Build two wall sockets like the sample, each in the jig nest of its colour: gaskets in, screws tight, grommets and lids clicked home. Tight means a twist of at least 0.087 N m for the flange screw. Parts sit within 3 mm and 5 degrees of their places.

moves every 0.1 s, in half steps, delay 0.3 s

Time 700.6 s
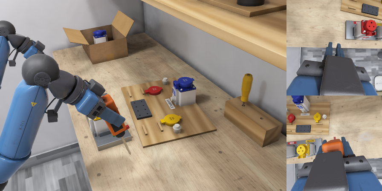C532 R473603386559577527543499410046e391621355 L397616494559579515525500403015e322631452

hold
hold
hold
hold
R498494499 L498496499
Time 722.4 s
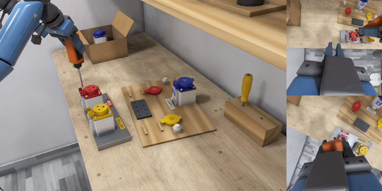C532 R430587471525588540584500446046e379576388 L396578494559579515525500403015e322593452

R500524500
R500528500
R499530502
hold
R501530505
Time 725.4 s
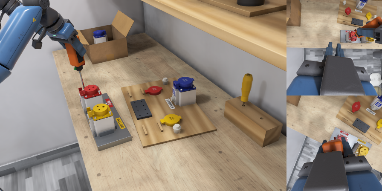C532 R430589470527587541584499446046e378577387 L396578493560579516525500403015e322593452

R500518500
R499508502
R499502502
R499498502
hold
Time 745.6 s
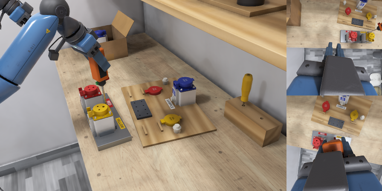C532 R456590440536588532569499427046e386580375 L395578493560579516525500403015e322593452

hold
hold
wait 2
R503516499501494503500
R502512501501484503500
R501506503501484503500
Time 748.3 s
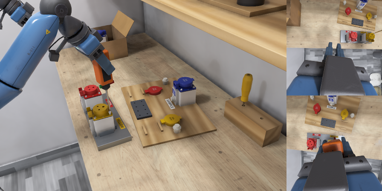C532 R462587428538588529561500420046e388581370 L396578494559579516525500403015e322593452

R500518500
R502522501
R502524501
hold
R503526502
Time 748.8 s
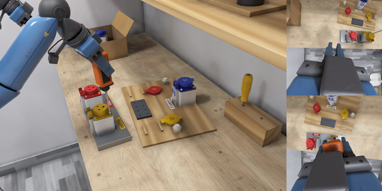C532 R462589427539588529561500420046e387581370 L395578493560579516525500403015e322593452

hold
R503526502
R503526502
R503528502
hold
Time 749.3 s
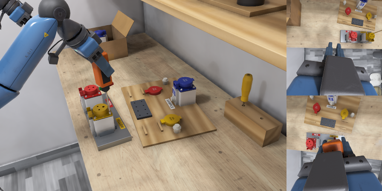C532 R462589427539587529561499420046e387582370 L395578493560579516525500403015e322593452

R503528502
hold
R503528502
hold
hold
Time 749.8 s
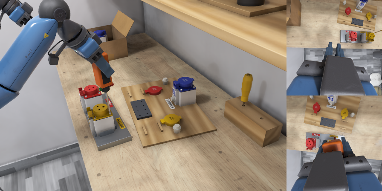C532 R462589427539588529561499421046e387582370 L395578493560579516525500403015e322593452

hold
R502526501
hold
hold
hold
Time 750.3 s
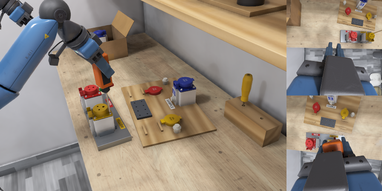C532 R462590427539588529561499421046e386582370 L395578493560579516525500403015e322593452

hold
hold
hold
hold
hold
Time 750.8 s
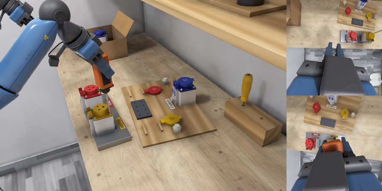C532 R461590427539587529561499421047e386582369 L395578493560579516525500403015e322593452

hold
hold
hold
hold
R502516501501494503500
R502512501501482503500
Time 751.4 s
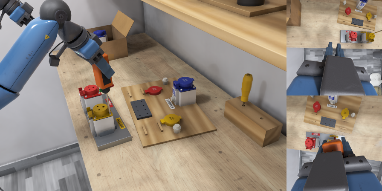C532 R461590428538588529562499422046e386582369 L395578493560579516525500403015e322593452

R502506501501482503500
R502498501499488502500
R499490502
R499480497
R504468481502504497500
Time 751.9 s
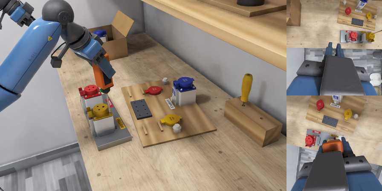C532 R462590428534588533570500429046e387582369 L396578494559579516525500403015e322593452

R510460459504510493500
R518448438506518490500
R523436421508522486500
R528430412508524486500
R528428412508524486500
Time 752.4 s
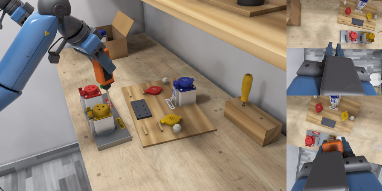C532 R463583422538586533567499426046e389581368 L396578494559579515525500403015e322593452

R526430416508524486500
R523436421507522488500
R517450440506518490500
R512466460504512493500
R505482480
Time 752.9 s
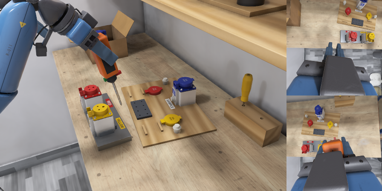C532 R471565399556578530549498413046e392582361 L396578494559579515525500403015e322593452

hold
hold
hold
hold
L498500499
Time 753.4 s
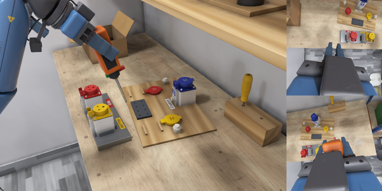C532 R473559391561575527542499409046e395580359 L396578494559579516525500403015e322593452

R498506499e500506500 L498506499e500508500
R500518500e500520500 L498518499e500520500
R500530500e502532501 L500532500e500532500
R500538500e497540501 L500542500e498540499
R498548499e492546498 L500552500e492544493
R498548499e492546498 L499550502e494542494
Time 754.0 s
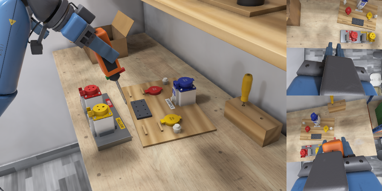C532 R473561391561575527542499409046e395582359 L396580493559579516525500403015e322595452

R498542499e497542501 L497542501e498540499
R497536501e502540501 L498538499e500540500
R497536501e501540503 L498538499e500540500
R498534499e502538501 L500536500e503540502
R498536499e502538501 L500536500e503540502
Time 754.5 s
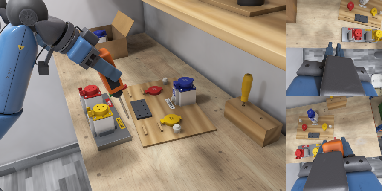C532 R474574391561575527542499409046e394594358 L396593494559579515525500403015e321607451

R500538500e500540500 L500540500e500540500
R498538499e500540500 L498540499e500540500
R498538499e500540500 L498540499e500540500
R498536499e502540501 L497538501e500540500
R497536501e502540501 L497538501e502540501
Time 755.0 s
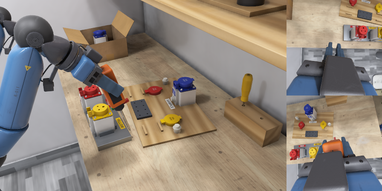C532 R474585392561575527542499409046e394605358 L396604494559579516525500403015e321618451

R497530501e505536503 L500532500e506540506
R500518500e509528505 L500520500e511532509
hold
hold
hold
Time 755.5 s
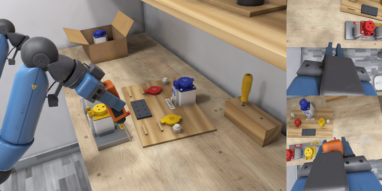C532 R473595392561575527542499409046e394616358 L396614494559579516525500403015e321629451

hold
hold
hold
B503500500
B507499500
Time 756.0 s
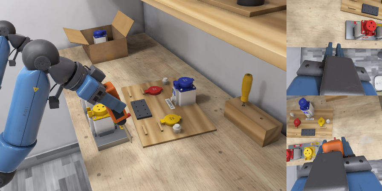C532 R474596391561575527542499409046e395618359 L396615494559579516525500403015e322631452

B513498500
B518497500
B522497500
B526497500
B529496500
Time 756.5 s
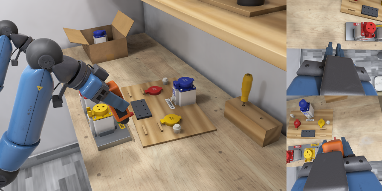C532 R477596392561574527542499409046e398618359 L399615495560579516525500403015e325631453

B532495500
B534495500
B535495499
B535495499
B536495500
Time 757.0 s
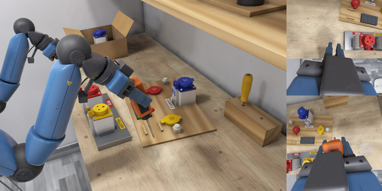C532 R492596397561575527542499409046e412618363 L415615499559579515525500403015e339631457

B535496500
B534496500
B531496500
B529496500
B525496500
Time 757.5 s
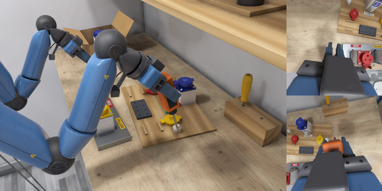C532 R512596401561575527542499409046e432618368 L435615504559579515525500403015e358631462

B521497500
B517498500
B513498499
B508499500
hold
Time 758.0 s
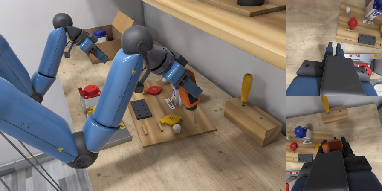C532 R526596405561575527542499409046e446618372 L449615507559579515525500403015e373631465

hold
hold
hold
hold
hold
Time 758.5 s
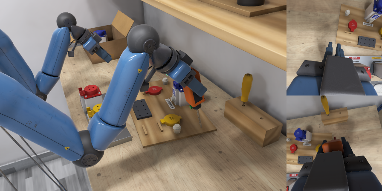C532 R528596406561575527542499409046e450618373 L451615508559579515525500403015e377631466

R511496481502502497500
R523494465504502493500
R546492462505502491500
R566492471505504491500
R575494495504504493500
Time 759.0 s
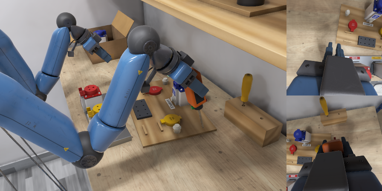C532 R530596403562573527541499409046e450618372 L451615508559579515525500403015e377631466

R575496519
R574498532
R572496535
R571496533
R572496531
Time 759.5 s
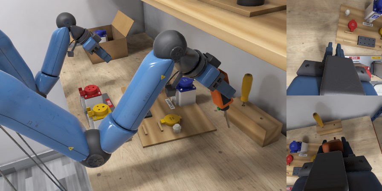C532 R549595401566569528540500408046e456614369 L451615508559579515525500403015e377631466

R571496533
R567494532
R554494527
R535494519
R517494510
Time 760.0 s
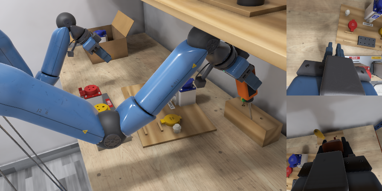C532 R569595410566569528540500408046e467603374 L451615508559579515525500403015e377631466

hold
hold
hold
R502506497
R506514497
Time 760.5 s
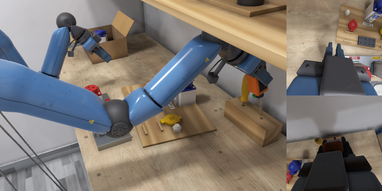C532 R576595413567569528540500408046e472597376 L451615508559579515525500403015e377631466

R510518499500500504500
R514518504497500510500
R518514508495500513500
R522510510494500515500
R523512511493500517500
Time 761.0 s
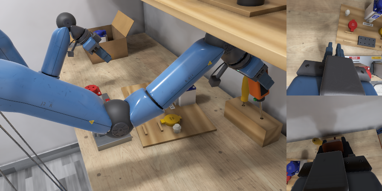C532 R578599413565571528540500408046e473597376 L451615508559579515525500403015e377631466

R523522511493500517500
R522536510494500515500
R521548508494500515500
R519558507495500513500
R516554505496500511500
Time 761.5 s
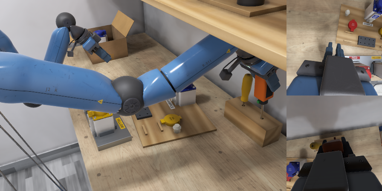C532 R584603416552582522540500408046e481583379 L451615508560579515525500403015e377631466

R510536503498500508500
hold
hold
hold
R500500500500500500519 L500498500500500500521
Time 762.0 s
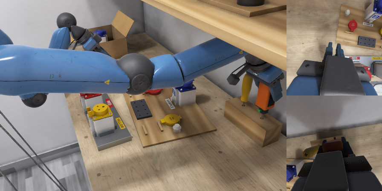C532 R588613418543588519540500408047e486569382 L451616508559579515525500403015e377631466

hold
L500500500
hold
hold
hold
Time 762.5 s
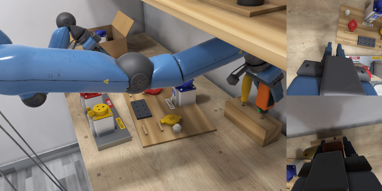C532 R588613418544588519540500408063e486569382 L451615508559579515525500403026e377631467

R497498498 L503500499498498499500
R480492491 L512504500490492501500
R459484483 L523506500480486502500
R439480473 L534508497471480502500
R426480468 L541510497467474501500
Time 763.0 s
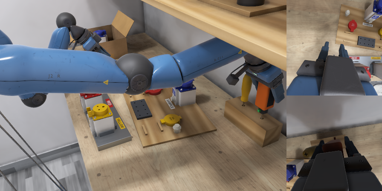C532 R587612417544588519540500408065e486569382 L451615508559579515526499404036e377631466

R415486464 L546512497461470503500
R404492458 L552512498456468504500
R396496455502500497500 L557512499453464505500
R396498455506500490500 L558512497453462505500
R396498455508500482500 L558514497454462508500
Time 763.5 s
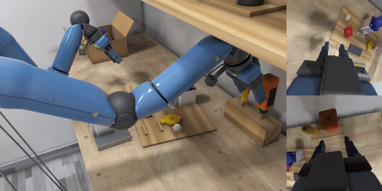C532 R568608409545587519540500408065e476592378 L462618507555583503548471417036e385628472

R398494456511498474500 L558514497453462512500
R402482458512496472500 L558512497455462513500
R406462459513494475500 L558512497457462514500
R418446458509490480500 L558512497458462517500
R432434462508486486500 L557512499457462519500
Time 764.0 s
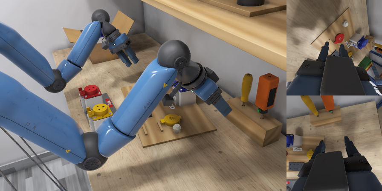C532 R540606397558577526540500408065e454616369 L479623507550585484575448458036e396622479

R446438470505486491500 L558512500457462521500
R461454479503490495500 L558512500458464524500
R479470488502494497500 L559512498461464526500
R493486496 L558512497462464529500
R498496499 L555512498462464529500
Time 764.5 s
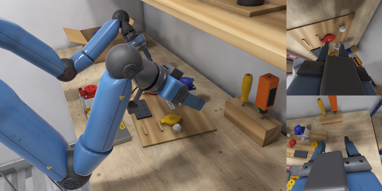C532 R521592387566565537549500413065e443623360 L495626506544583466590457509036e408614486

L551510500466466526500
L542508499472472520500
L531504499479480516500
L519502500488488509500
hold
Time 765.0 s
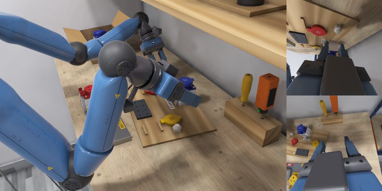C532 R519589386566565539551500414065e445623359 L510630506536579450587491548036e421600492

hold
hold
hold
L499516502
L500532500
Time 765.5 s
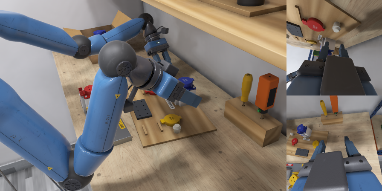C532 R519589386566565539551500414065e445622359 L513630505535576446584500555036e425594495

L498542499
L498542499
L499538502
L500530500
L500516500
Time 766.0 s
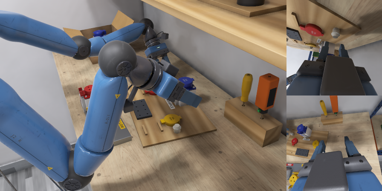C532 R519589386566565539551500414065e445622359 L513637505535577446584500555036e425594494

hold
hold
hold
hold
hold
L498500499
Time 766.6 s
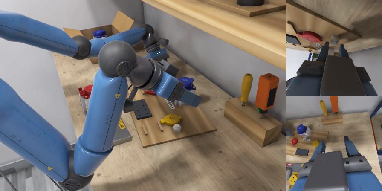C532 R519589386566565539551500414065e445622359 L513643506535577446584500555036e425594494

L498498499
L498498499
hold
hold
hold
L500500500500500500474
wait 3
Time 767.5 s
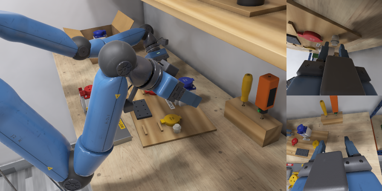C532 R519589386566565539551500414065e445622359 L513643505535577446584500555036e425595494

hold
hold
L497490498501500498500
L492474493501500494500
L486462485500502484500
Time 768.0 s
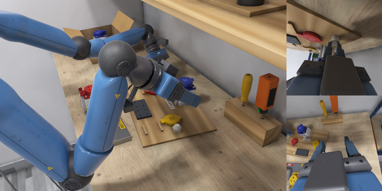C532 R519589386566565539551500414065e445622359 L513643505535577446584500555018e425595494

L474456473500504472500
L465452465501504463500
L461452463502504462500
L466458466501504466500
L476470474499504474500
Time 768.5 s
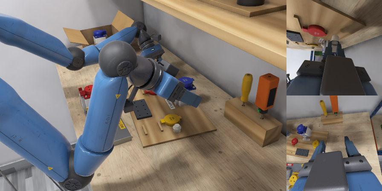C532 R519589386566565539551500414065e445622359 L509634501546571447583486554018e418604490

L486482485498504483500
L494492494500502493500
L498498499
hold
hold
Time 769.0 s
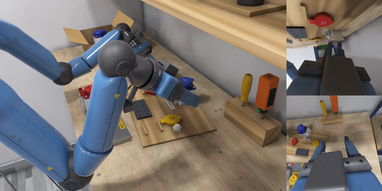C532 R519589386566565539551500414065e445622359 L502626495560559446579466551018e405617484

B497500500
B487502501
B472504501
B458506502
B448507502
B443507503
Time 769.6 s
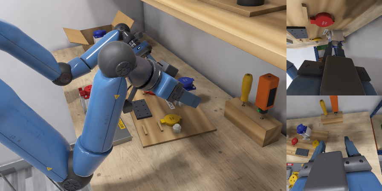C532 R518590386565565539551500414065e443622359 L501626494560559446579466551018e402617483

B444507502
B449507502
B458506502
B471503502
B486501501
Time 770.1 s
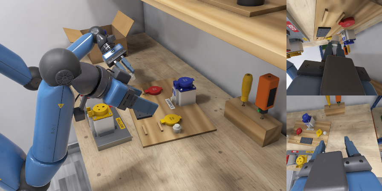C532 R489588379566564540551500414065e416622352 L471625488561558447578465552018e375617476

hold
hold
hold
hold
hold
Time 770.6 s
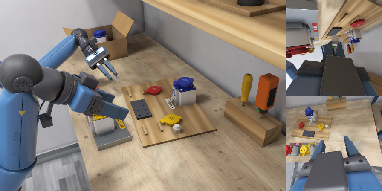C532 R476588376565564540552500414065e403622349 L457625485562558447578465552018e361617472

hold
hold
hold
hold
L500498500
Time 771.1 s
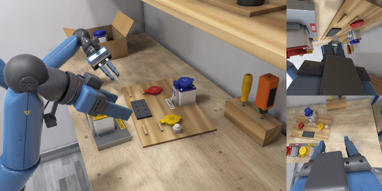C532 R477589376565565540552500415065e403622349 L459625485561559447578466552018e361617472

L493482496506502497500
L484470491516506493500
L473476482531510486500
L466486475543514481500
L462490470550518478500
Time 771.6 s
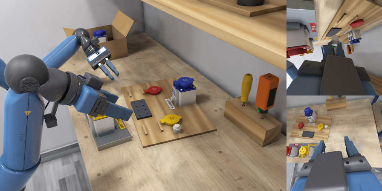C532 R477589377565565540552500414065e403622349 L458624485561559448578464551018e361617472

L460490469551520477500
L457490470552520479500
L457490470552518482500
L457490470553520485500
L457490470554520488500
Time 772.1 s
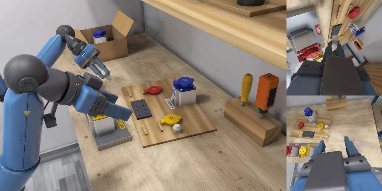C532 R477589376565565540552500414065e403622349 L449620478566566464574436520018e353624464

L459490471554520490500
L459488471555520493500
L457488470556522496500
L457488470556522496500
L460488474553520497500
